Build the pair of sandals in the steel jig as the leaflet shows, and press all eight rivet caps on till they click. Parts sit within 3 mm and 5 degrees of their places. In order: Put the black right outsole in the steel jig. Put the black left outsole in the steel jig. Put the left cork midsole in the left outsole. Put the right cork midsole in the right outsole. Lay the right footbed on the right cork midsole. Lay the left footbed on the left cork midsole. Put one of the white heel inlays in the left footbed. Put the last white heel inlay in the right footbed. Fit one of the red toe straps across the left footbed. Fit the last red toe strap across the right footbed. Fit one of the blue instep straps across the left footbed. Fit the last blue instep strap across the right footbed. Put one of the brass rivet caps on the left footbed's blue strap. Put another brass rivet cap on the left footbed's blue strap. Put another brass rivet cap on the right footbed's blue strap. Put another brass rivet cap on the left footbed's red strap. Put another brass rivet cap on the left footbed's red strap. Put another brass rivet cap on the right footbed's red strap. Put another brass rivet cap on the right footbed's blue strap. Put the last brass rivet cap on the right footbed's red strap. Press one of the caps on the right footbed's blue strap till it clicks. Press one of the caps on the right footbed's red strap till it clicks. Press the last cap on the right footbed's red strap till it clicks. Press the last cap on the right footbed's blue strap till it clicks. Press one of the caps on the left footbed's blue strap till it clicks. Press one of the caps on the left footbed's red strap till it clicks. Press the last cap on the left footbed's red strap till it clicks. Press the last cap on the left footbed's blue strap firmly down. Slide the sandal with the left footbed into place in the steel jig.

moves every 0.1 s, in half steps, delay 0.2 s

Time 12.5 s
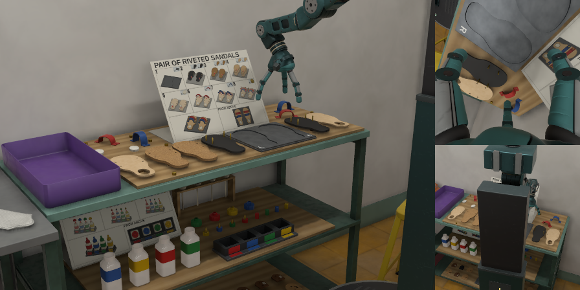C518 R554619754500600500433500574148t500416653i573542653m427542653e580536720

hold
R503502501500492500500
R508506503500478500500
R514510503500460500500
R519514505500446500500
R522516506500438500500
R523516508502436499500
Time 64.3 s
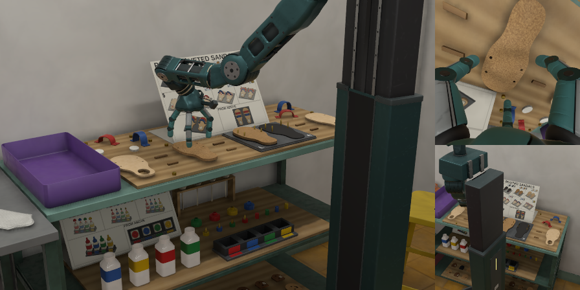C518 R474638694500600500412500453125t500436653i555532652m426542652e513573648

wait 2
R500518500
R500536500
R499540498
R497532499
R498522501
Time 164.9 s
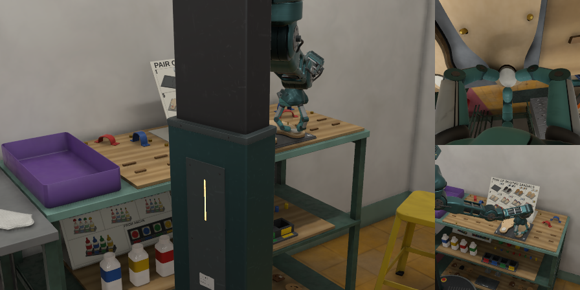C518 R565644725508599486599491491032t500476636i521512636m479512636e556580670

R503506497515500511500i496495497
R500504496512500508500i496495497
R501502497506500504500i496495497
Ri496495497
R500500500i496495497
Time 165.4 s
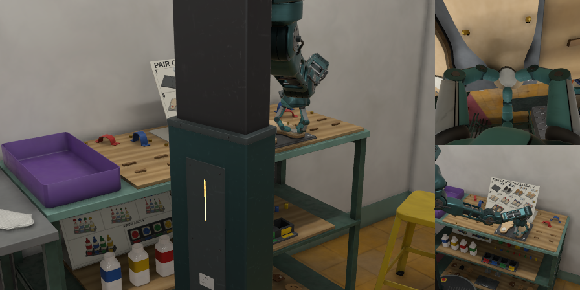C518 R564645725502600496600498491032t500476636i521512636m479512636e557589664

Ri496495498
Ri496495497
Ri496495497
Ri496495497
Ri496495497
Ri496495497m502498499
Ri496495497
Ri496495497
Ri497496498
Rt500502499i499498499m501499499
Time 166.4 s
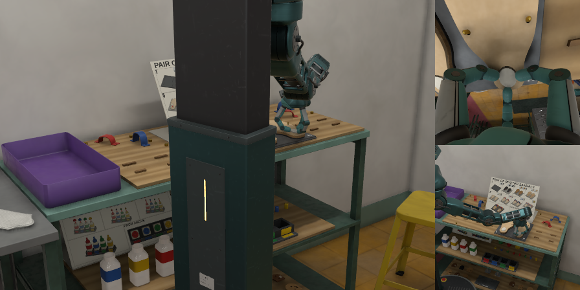C518 R564645725502600496600498491032t500476636i521512636m479512636e557589664

Rt500499500i501500500m499500500
Rm499501500
Rt500498500i502501500m498501500
Rt500497500i503502500m497502500
Rt500495500i505503500m496502500
Rt500495500i505503500m496502500
hold
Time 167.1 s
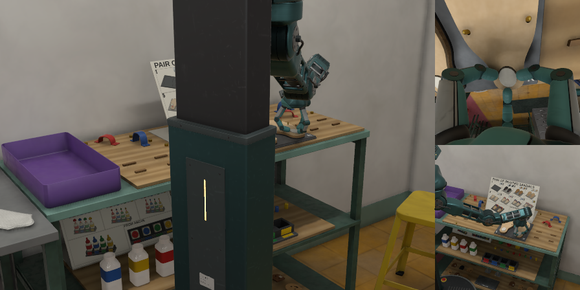C518 R564645725502600496600498491039t500472636i524514636m476514636e557589664

Rm498501500
hold
hold
Ri501501501
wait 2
R500484494500506500500
R499468483500516500500
R500468463497532497500
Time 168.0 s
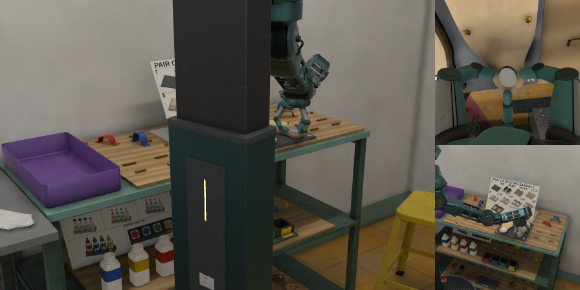C518 R564645725502600496600498490046t500468636i527516636m473516636e557590664

R499478444496548495500
R497486434496556495500i500500499
R495488431496560495500
R496490432495560493500
R496492437495556493500
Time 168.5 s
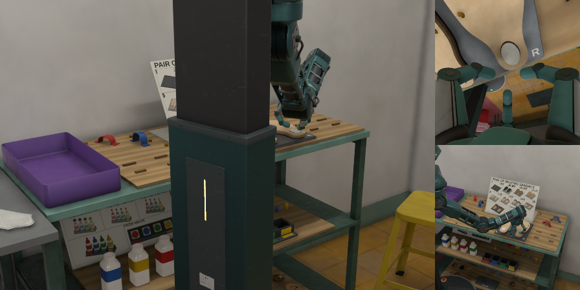C518 R564638713503600494589495455046t500468636i528516636m473516636e554606651

R497494450495544493500
R499496461496534495500
R500498478497518497500
hold
hold
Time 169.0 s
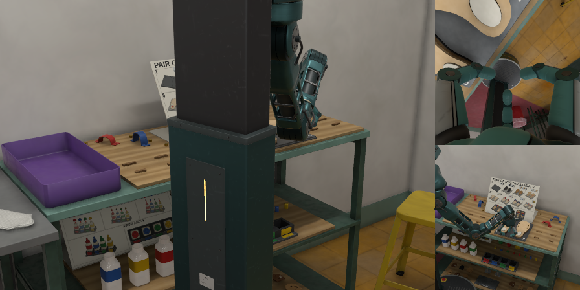C518 R563636700504599489564489424046t500468636i528516636m473516636e550614642

R499500503500500500500
hold
hold
B500500505
B500500513
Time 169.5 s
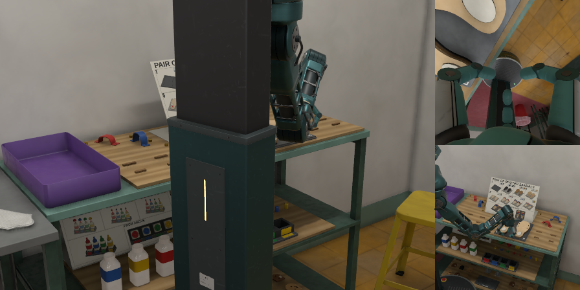C518 R563636699504599489563488423046t500468636i528516636m473516636e550614642

B500500523
B500500533
B500500542
R497498499 B500500551
B500500558
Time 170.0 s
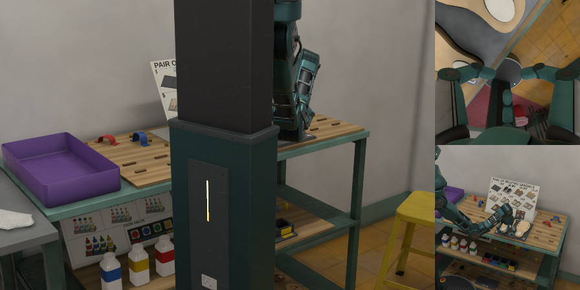C518 R552636703505599489570489429046t500468636i528516636m473516636e545614645

R498500501 B500500565
B500500571
B500500577
B500500580
B500500582
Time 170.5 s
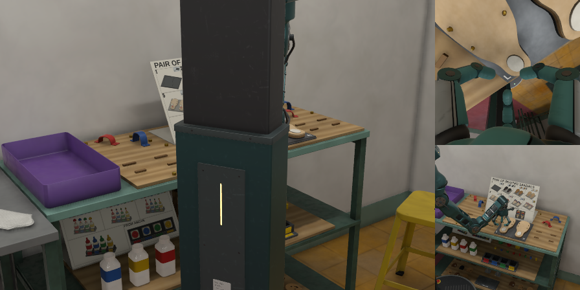C518 R526636708508599491583488445046t500468636i528516636m473516636e528614650

R499500498 B500500584
B500500586
B500500585
B500500583
B500500580
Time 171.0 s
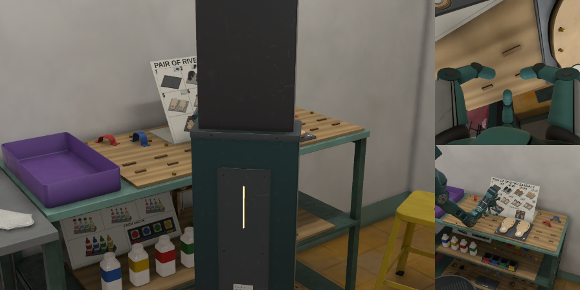C518 R487636704510599493595488473046t500468636i528516636m473516636e507614650

B500500576
B500500571
B500500565
B500500558
B500500550
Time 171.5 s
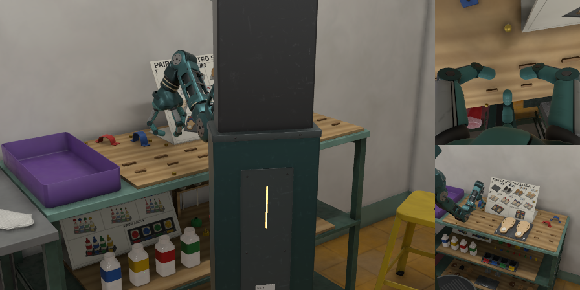C518 R455636691512599496599488500046t500468636i528516636m473516636e489614644

R501500502 B500500541
B500500533
B500500523
R503500501 B500500514
hold
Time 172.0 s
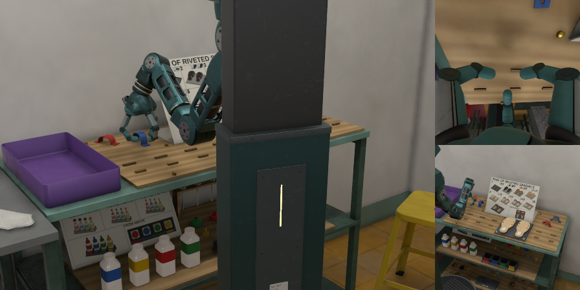C518 R438636680512599498598488515046t500468636i528516636m473516636e481614640

hold
hold
R487498516501508502500 B500500500
R472498533503516503500
R457496554504524505500
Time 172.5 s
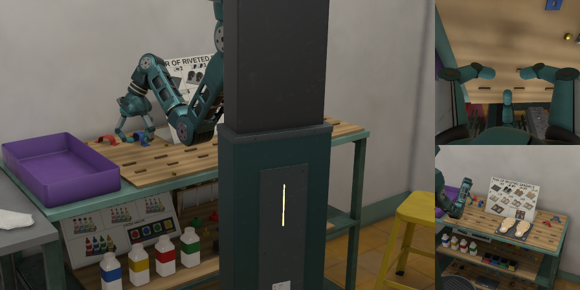C518 R436636680512599498598489515046t500468636i528516636m473516636e480614640

R448496567504530505500
R441496576503534507500
R437496578506536508500
R437494578506536508500
R437494578506536508500
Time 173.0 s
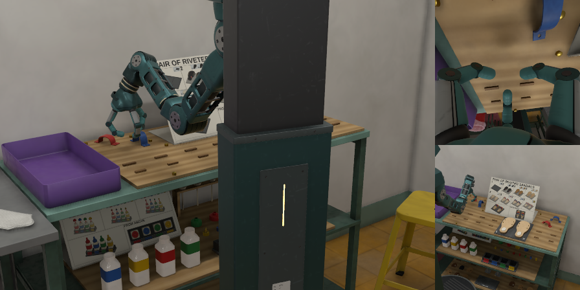C518 R424636695507600498599492492046t500468636i528516636m473516636e473604649

R440494574503534507500
R448496567503530507500
R459496552505524507500
R473496535504516505500
R486498519502508504500
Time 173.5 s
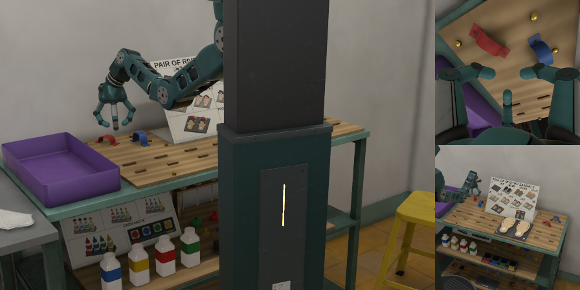C518 R409635714502600499593498463046t500468636i528516636m473516636e464587658

hold
hold
hold
Rt500486508i493496503m507496503
Rt500481509
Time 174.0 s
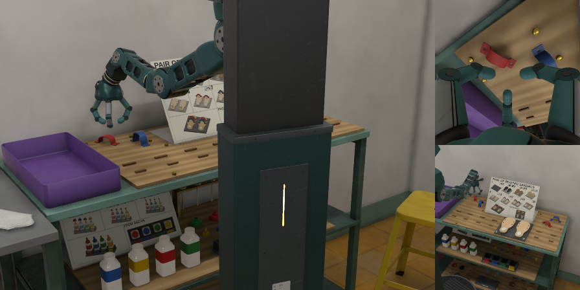C518 R406634717500600500591500458046t500468636i528516636m473516636e463585659

Rt500481508i493496503m507496503
Rt500488505i493496503m507496503
Rt500493503i493496502m507496502
Rt500496502i493496502m507496502
Rt500496502i493496502m507496502
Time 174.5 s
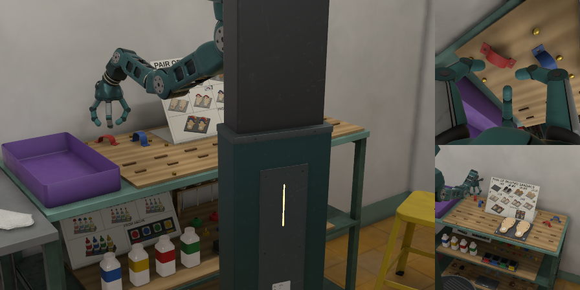C518 R406634717500600500591500458048t500446648i519511641m482511641e463585659

Rt500496502i493496501m507496501
Rt500495502i493496501m507496501
Rt500496502i495497502m504498502
Rt500495502i498499503m501500503
Rt500495501i501501504m498501504
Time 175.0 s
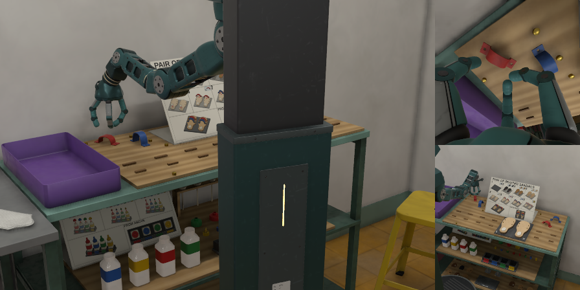C518 R406634717500600500591500458037t500439651i509505644m492505644e463585659

Ri503502504m497502504
Ri504502504m496502504
Ri504502504m496502504
Ri503502503
hold
hold
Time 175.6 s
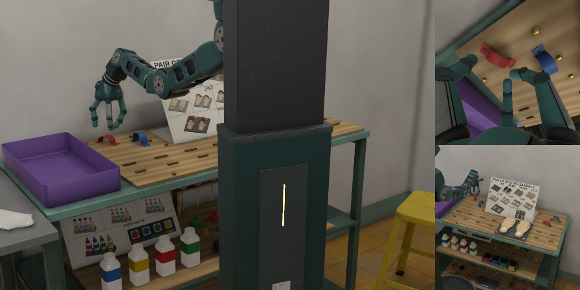C518 R406634717500600500591500458048t500433652i513507652m487508652e463585659

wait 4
R501514502500502500500
R502528506
R504542505
R503544503
R502538499
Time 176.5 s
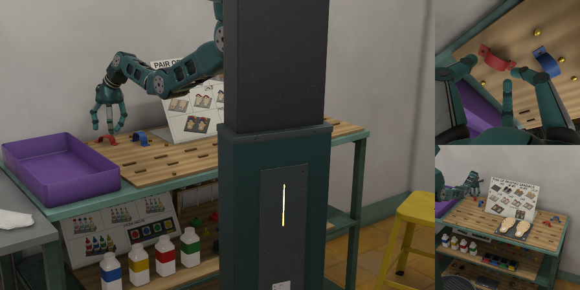C518 R406639718500600500590500457049t500433652i513508652m486508652e464585659

R500526500
R500516500
R500510500
hold
hold
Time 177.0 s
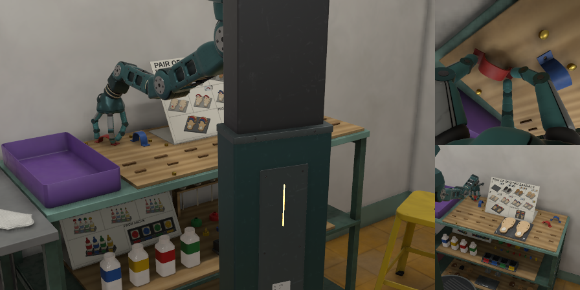C518 R407646718500600500590500457049t500433652i513508652m486508652e464585659

hold
R500500500t500509500i495497500m505497500
hold
Ri496498500
Rt500506500i497498500m503498500
Rt500509500i495497499m505497499
Rt500511500i494496498m506497498
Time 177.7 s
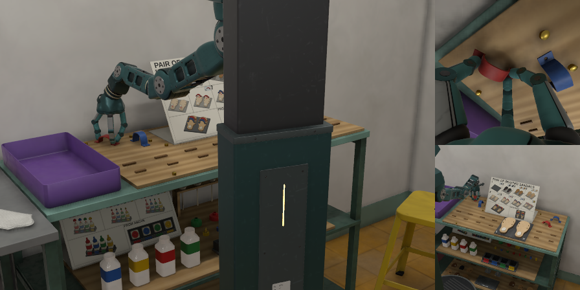C518 R407646718500600500590500457037t500441652i509505653m491505653e464585659

Rt500513500i493496497m507496497
Rt500515500i492496496m507496496
Rt500516499i492495494m507496495
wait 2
R499478498
R500452494
R495428476500492500500
R492424454498486501500
R487438425499478503500
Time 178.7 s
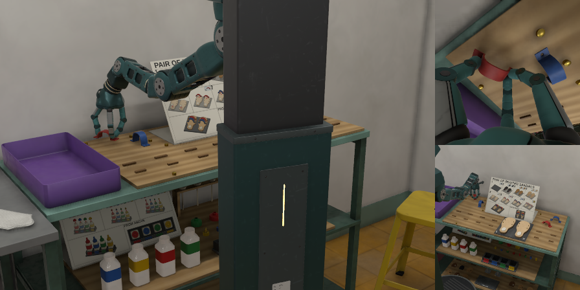C518 R406638716500600500591500459037t500440652i509505652m491505652e464587658

R485460405497472503500
R484480392495466504500
R485490389495466504500
R489496388494466502500
R492496386497466503500
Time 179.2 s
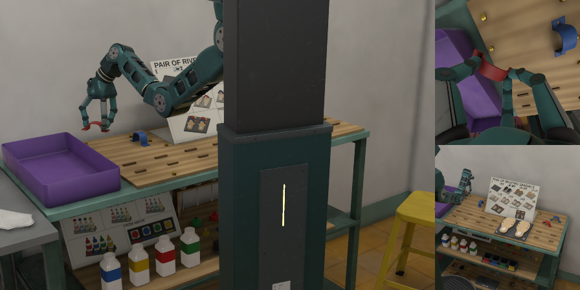C518 R402628692496600498598504482037t500440652i509505652m491505652e464598647

R495496388497466503500
R497496387495466504500
R497496389495466504500
R501496387497466503500
R504494388497464503500
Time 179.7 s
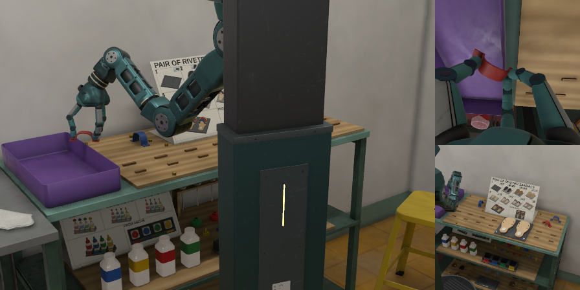C518 R401626663493600495599507512037t500440652i509505652m491505652e465608635

R506494387497464503500
R510496388498466505500
R513496389498466505500
R515494390498464505500
R517494389498464505500
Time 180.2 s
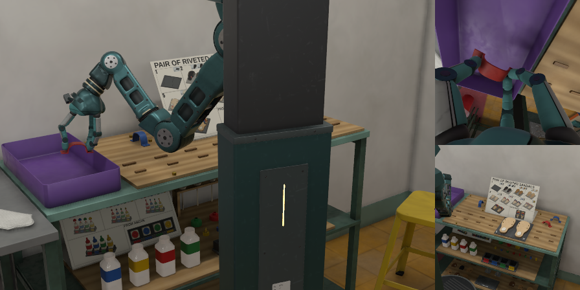C518 R404625631491599492589512545037t500440652i509505652m491505652e467614623

R520496390498466505500
R522496391498466505500
R525494392500464504500
R528494394500462504500
R530494395500462504500
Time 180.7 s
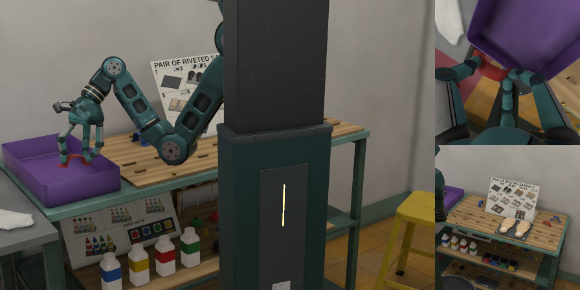C518 R409624606489599489572515568037t500440652i509505652m491505652e469619612

R533496396499464507500
R535496395500464506500
R533494402500464506500
R529496419500470506500
R523498441500478504500
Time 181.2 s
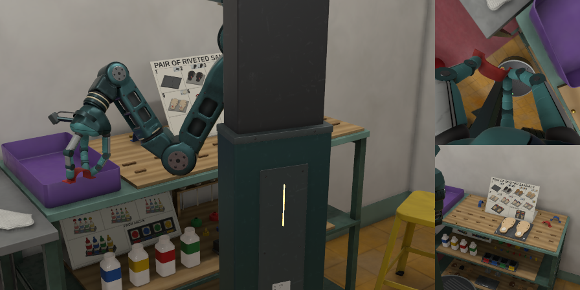C518 R417622578488598487545517588037t500440652i509505652m491505652e472621601

R513498469499488503500
R504498490
hold
hold
B500500498
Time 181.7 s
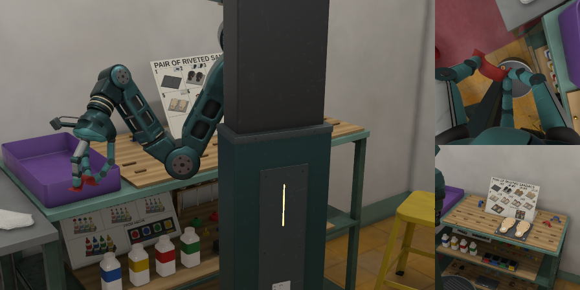C518 R420622570487598485535518592037t500440652i509505652m491505652e473621597

B500500493
B500500485
B500500476
R501500502 B500500467
B500500460
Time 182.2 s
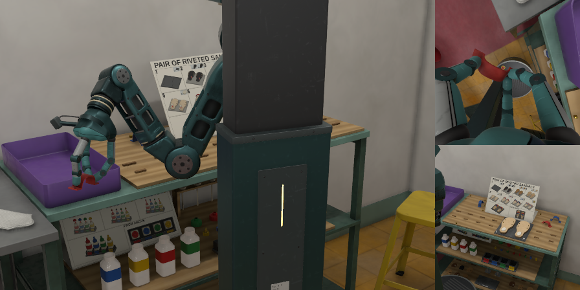C518 R420622574487598486538519590037t500440652i509505652m491505652e474621599

R501500502 B500500453
B500500446
B500500439
B500500434
B500500429
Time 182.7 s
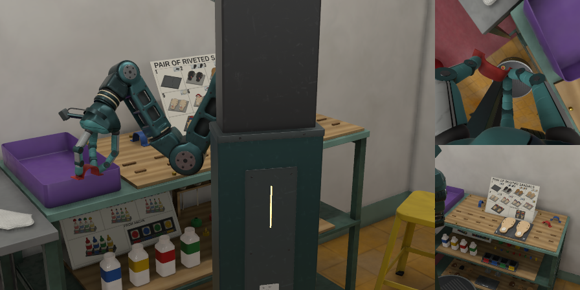C518 R420622592484598488554519582037t500440652i509505652m491505652e478621607

B500500424
R501500502 B500500420
B500500417
B500500415
B500500413
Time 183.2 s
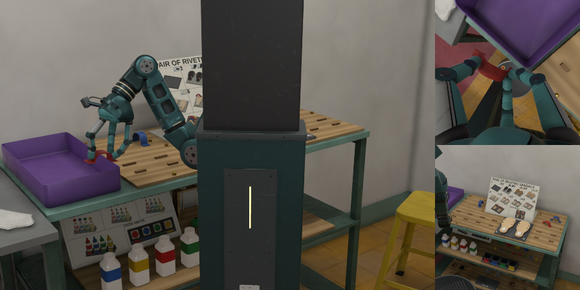C518 R428622621481598494576519562037t500440652i509505652m491505652e486621617

B500500413
B500500413
B500500415
B500500416
B500500418
